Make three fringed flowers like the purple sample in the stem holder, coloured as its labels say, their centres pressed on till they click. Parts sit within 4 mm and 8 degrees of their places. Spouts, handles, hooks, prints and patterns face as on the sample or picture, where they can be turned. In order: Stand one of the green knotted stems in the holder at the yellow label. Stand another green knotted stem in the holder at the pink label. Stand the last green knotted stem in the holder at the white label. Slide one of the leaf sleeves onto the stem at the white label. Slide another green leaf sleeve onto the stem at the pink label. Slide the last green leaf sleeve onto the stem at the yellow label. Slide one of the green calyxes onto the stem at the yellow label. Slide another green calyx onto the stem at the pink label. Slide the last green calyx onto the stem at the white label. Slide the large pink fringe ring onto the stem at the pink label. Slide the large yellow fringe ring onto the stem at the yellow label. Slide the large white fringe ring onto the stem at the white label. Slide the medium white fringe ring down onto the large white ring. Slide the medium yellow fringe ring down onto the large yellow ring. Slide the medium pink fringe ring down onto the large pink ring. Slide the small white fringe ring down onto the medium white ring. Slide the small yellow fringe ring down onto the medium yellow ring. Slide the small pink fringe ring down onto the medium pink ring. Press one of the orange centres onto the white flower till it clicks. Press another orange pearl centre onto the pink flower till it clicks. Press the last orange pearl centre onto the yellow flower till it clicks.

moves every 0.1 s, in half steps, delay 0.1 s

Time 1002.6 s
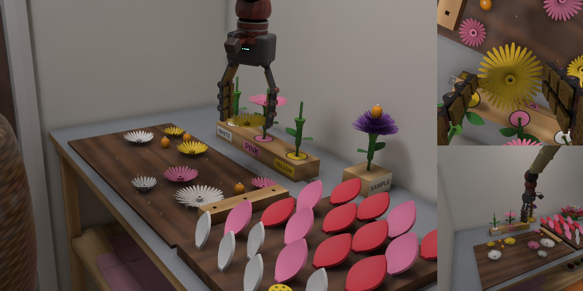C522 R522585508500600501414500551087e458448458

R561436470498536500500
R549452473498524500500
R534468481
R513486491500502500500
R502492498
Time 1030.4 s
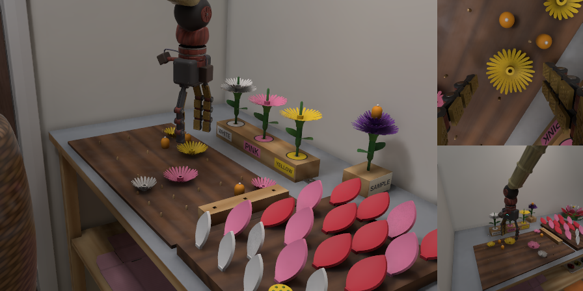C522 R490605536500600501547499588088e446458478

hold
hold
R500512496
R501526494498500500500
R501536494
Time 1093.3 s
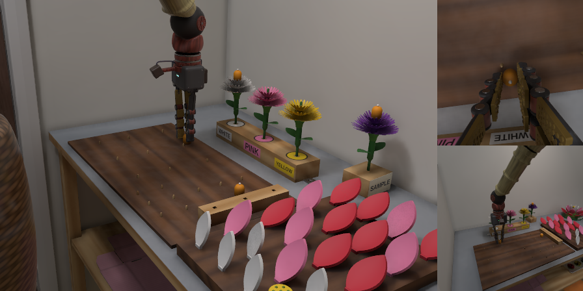C522 R486613552500600501455499589019e444470488

hold
R500496496500500500490
hold
hold
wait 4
R498482498
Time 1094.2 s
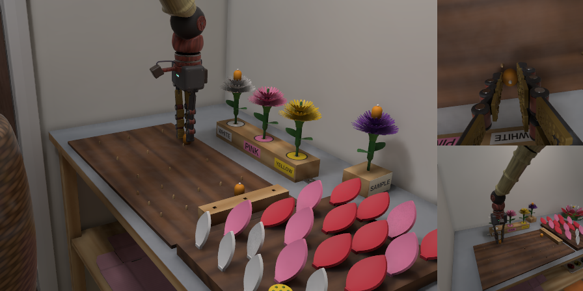C522 R486613552500600501455500589019e445470488

R502466496
R517440490
R532424479
R551414471500502502500
R564416464500504502500
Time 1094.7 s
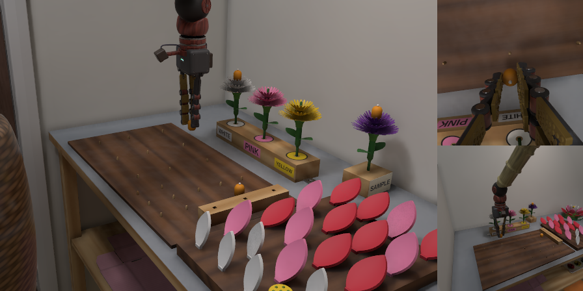C522 R490600550500600501455499589019e444463484

R572422463
R576424463500502500500
R578428462498504500500
R580428464
R576432467
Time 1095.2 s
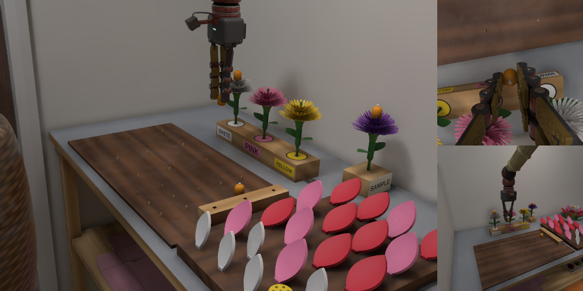C522 R510581541499600501458499591019e450454475

R571438473500502498500
R554452483
R533468493
R512484497
hold
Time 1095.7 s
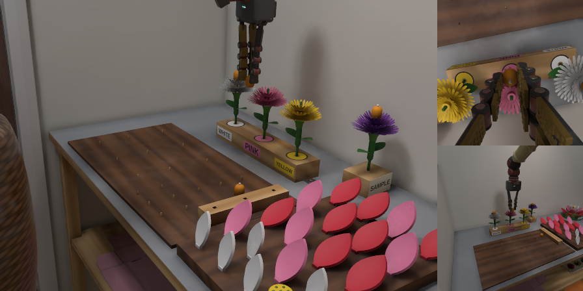C522 R524569536500600501459499591019e456452470

R496496500500500500500
hold
R500496500
R514500505
R529500511
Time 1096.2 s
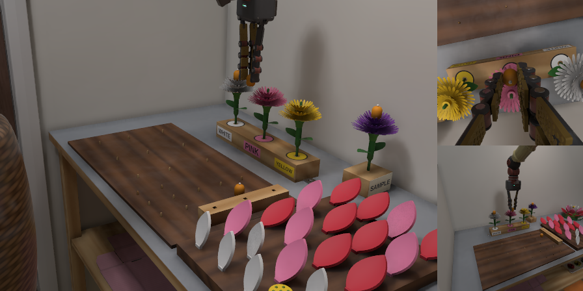C522 R524569536500600501459499591019e456452470

R540502518
R544502520
R535502515
R521500508
R508502503
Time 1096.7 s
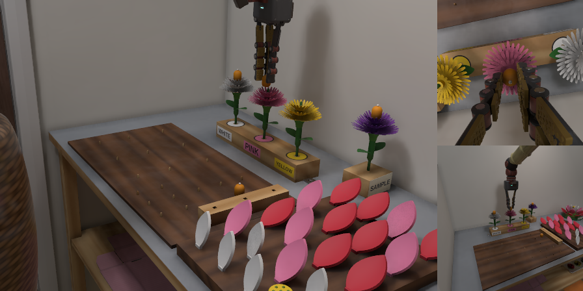C522 R534570541499600501459499591019e462461473

R500506498
R496512498
R496512500
R496510500
R494510499
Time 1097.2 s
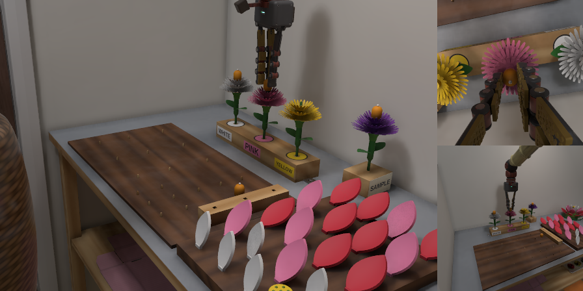C522 R534573542500600501459499591019e463464474

R494508497
R492512495
R493516493
R493522493
hold
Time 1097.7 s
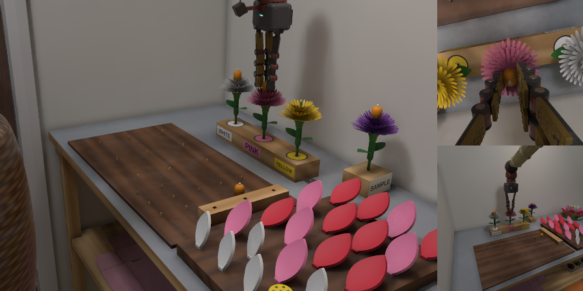C522 R534574541501600501459499591019e463464474

R494522495
R496516496
R496508498
R498500498
R498494498
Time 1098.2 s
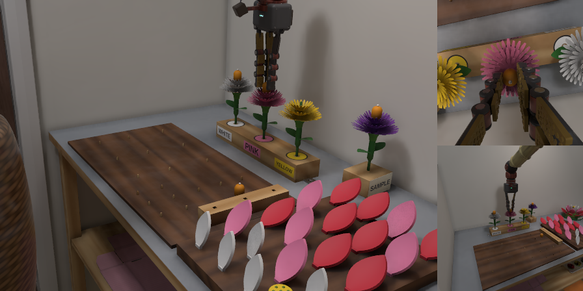C522 R534574542500600501459499591019e463465474

R498494498
hold
hold
hold
hold
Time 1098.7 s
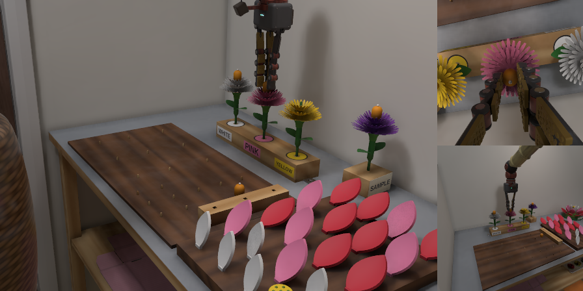C522 R534574542500600501459499591019e463464474

hold
R496494500
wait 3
R496492498
R496488498
R498486498
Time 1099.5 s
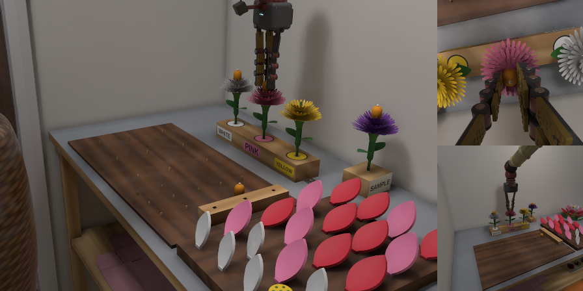C522 R534574542500600501459499591019e463464474

R498488498
hold
hold
hold
R498500498
R498506498
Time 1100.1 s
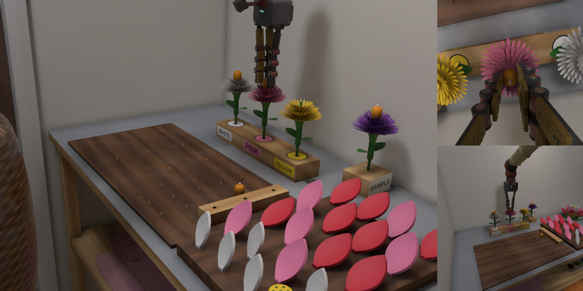C522 R534572542500600501459499591019e462463474

R498508498
R498504498500500500517
hold
hold
hold
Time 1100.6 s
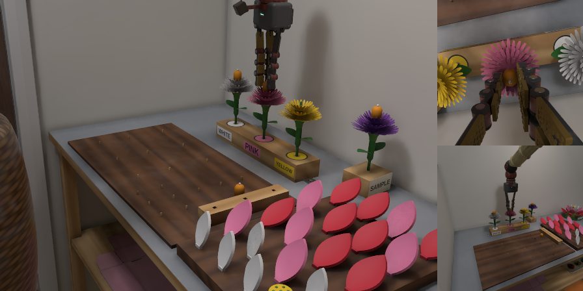C522 R534574542500600501459499591019e463464474

hold
R498498498
hold
hold
hold
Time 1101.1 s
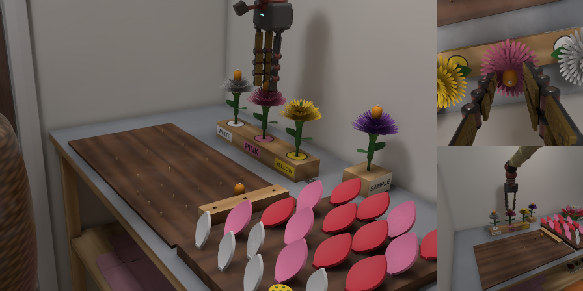C522 R534574542500600501459499591036e463464474

hold
R490484495
R481468490
R466442483500502500500
R452426473500506500500
R446434458500516500500
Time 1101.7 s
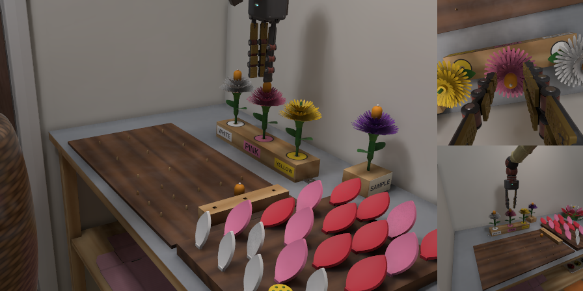C522 R529567539500600501460499591036e460458472

R449458443500524500500
R459498426500530502500
R472528415500534502500
R481552412498538502500
R488558416498538502500
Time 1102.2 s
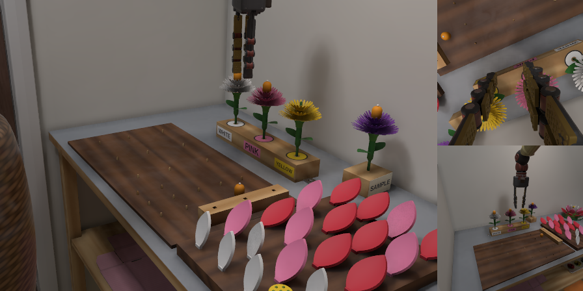C522 R519564522500600501483499599036e451442461

R490564421498538502500
R493566425500538500500
R495570425500538500500
R495570427500538500500
R495576425498538500500
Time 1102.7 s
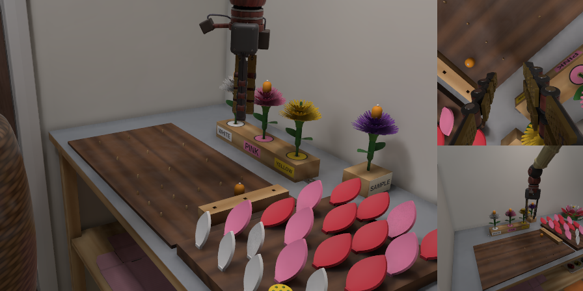C522 R518582502500600501518499598036e454443455

R497576425498538500500
R495576427498534500500
R495568433500528498500
R493550447500516498500
R493530465
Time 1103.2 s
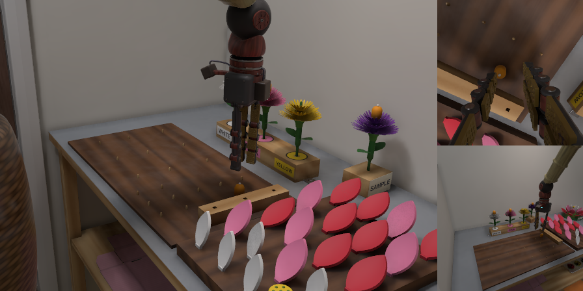C522 R517602484500600501546499589036e461450450

R495512485
hold
R498496500
hold
R498498498
R498508498
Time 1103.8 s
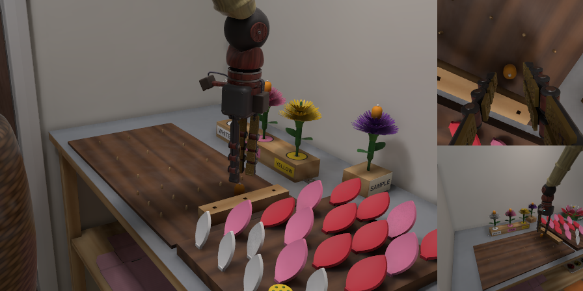C522 R517605481500600501547499588036e463451449

R498522498
R498530500
R500528500
R498518500500502500500
R496508498
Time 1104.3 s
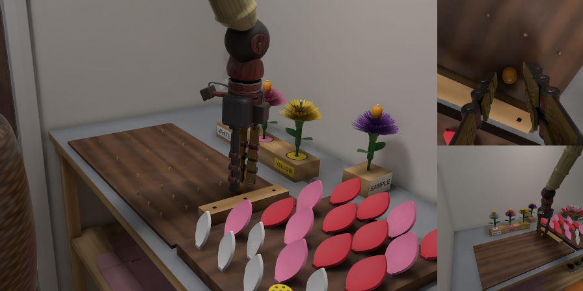C522 R517611481500600500547500588036e465456450

hold
hold
R498496500500500500476
hold
hold
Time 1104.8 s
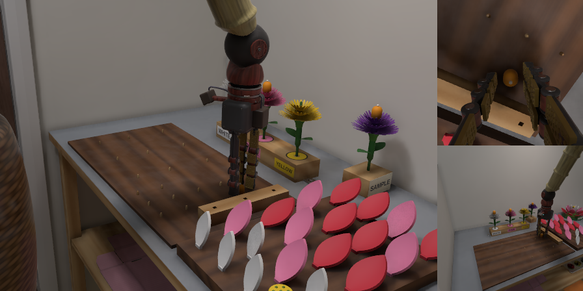C522 R517612481500600500547500588036e466457450

hold
hold
hold
hold
hold
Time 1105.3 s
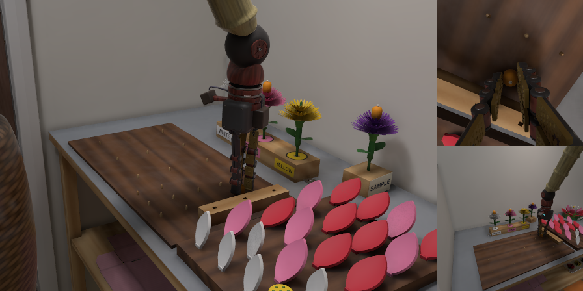C522 R517613481500600500547500588019e466457450

hold
hold
R498484500500500498490
R500468502500498498500
R505442513500494500500
R512426525500488502500
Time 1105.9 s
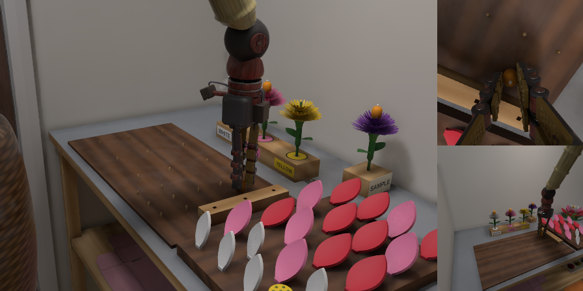C522 R517609481501600501546499589019e465455450

R522420540500478500500
R527426549500468500500
R529434551500464500500
R531438551500464500500
R531442549500464500500
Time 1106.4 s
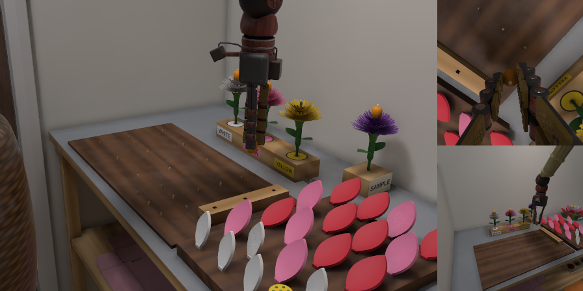C522 R524590492500600500524500597019e461448451

R531444549500464500500
R533444552500464500500
R535444552500464500500
R537442552500466500500
R537446548502470500500
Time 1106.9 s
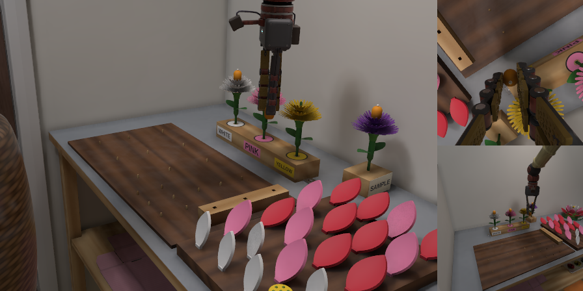C522 R533576506500600500491500600019e461448455

R531456535502480498500
R522470520
R509482507500498498500
hold
hold
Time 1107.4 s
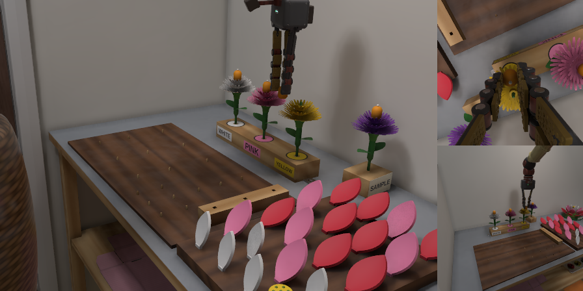C522 R540569512500600500479500598019e463450458

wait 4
R498496500
hold
hold
hold
R512500503
R527502509
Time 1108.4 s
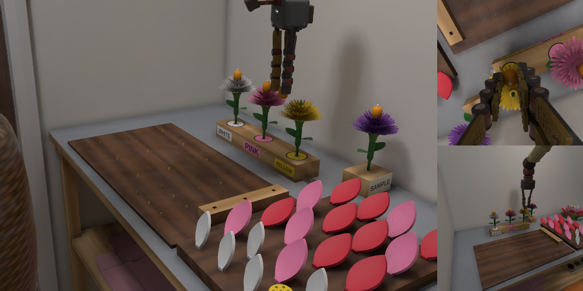C522 R540569513500600500479500598019e463450458

R539504512
R543502512
R535500510
R520502506
R506504503
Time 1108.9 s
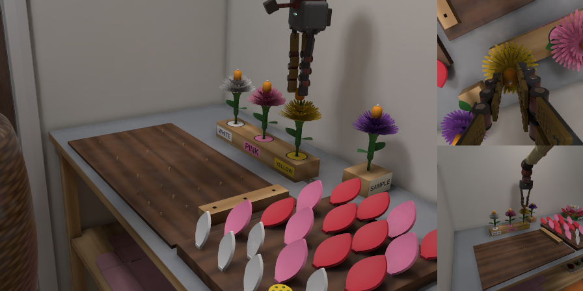C522 R550570516500600500479500598019e469458460

R498508500
R498510498
R498510496
R498508496
R496508496
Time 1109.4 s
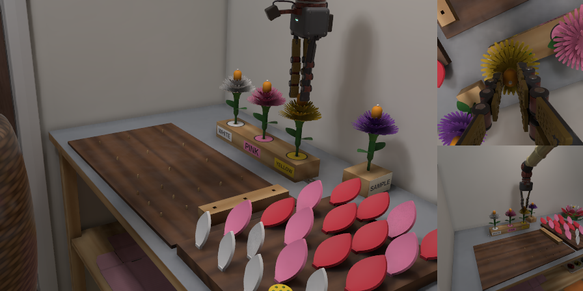C522 R551573516500600500479500598019e471461461

R494508495
R492514495
R492518495
R492524495
R492526495
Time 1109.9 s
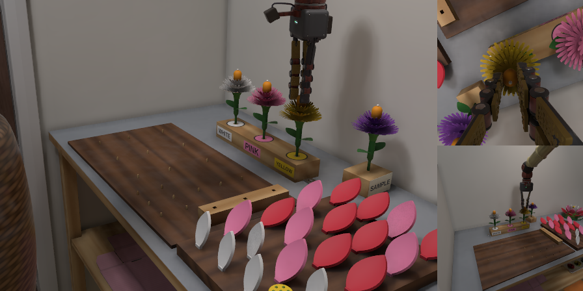C522 R550574515501600501479500598019e471461461

hold
R494518495
R496510498
R496502498
R496496500
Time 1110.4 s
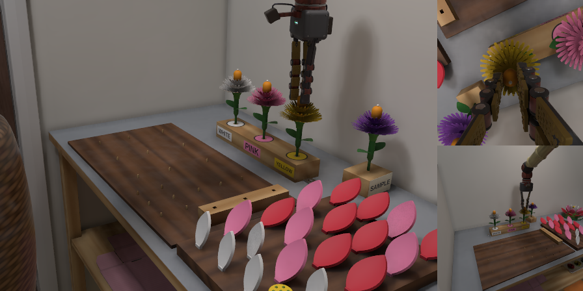C522 R551574515501600500479500598019e471462461

R496496498
R496496498
hold
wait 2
R496494500
R496488500
